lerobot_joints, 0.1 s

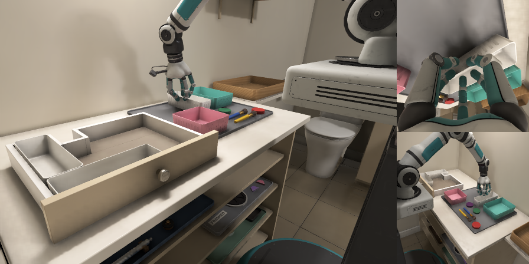R joints -7 48 86 -18 49 110, 664 10 869, 0 -24 -97, -2 -97 24, 34, tips 0 -25 146, 24 -8 146, 15 20 147, -15 20 147, -24 -7 146. Torso joints 694. Base. Camera -16 703 1103, 59 -71 -38, -76 -65 4
{"j1.pos": -6.5, "j2.pos": 48.2, "j3.pos": 85.9, "j4.pos": -18.4, "j5.pos": 49.1, "j6.pos": 110.2, "grip.pos": 22, "thumb_x.pos": 0.0, "thumb_y.pos": -25.1, "thumb_z.pos": 146.2, "index_x.pos": 23.6, "index_y.pos": -7.8, "index_z.pos": 146.5, "middle_x.pos": 14.5, "middle_y.pos": 20.3, "middle_z.pos": 146.5, "ring_x.pos": -14.7, "ring_y.pos": 20.5, "ring_z.pos": 146.8, "little_x.pos": -23.7, "little_y.pos": -7.4, "little_z.pos": 146.3, "t1.pos": 694.1, "forward.pos": 0.0, "left.pos": 0.0, "turn_left.pos": 0.0}

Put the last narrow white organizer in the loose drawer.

{"j1.pos": -6.5, "j2.pos": 49.3, "j3.pos": 85.8, "j4.pos": -18.7, "j5.pos": 47.9, "j6.pos": 110.5, "grip.pos": 16, "thumb_x.pos": 0.0, "thumb_y.pos": -21.2, "thumb_z.pos": 146.2, "index_x.pos": 19.6, "index_y.pos": -5.9, "index_z.pos": 146.5, "middle_x.pos": 11.6, "middle_y.pos": 16.3, "middle_z.pos": 146.5, "ring_x.pos": -11.8, "ring_y.pos": 16.7, "ring_z.pos": 146.8, "little_x.pos": -19.8, "little_y.pos": -6.4, "little_z.pos": 146.3, "t1.pos": 694.1, "forward.pos": -0.1, "left.pos": 0.0, "turn_left.pos": 0.0}
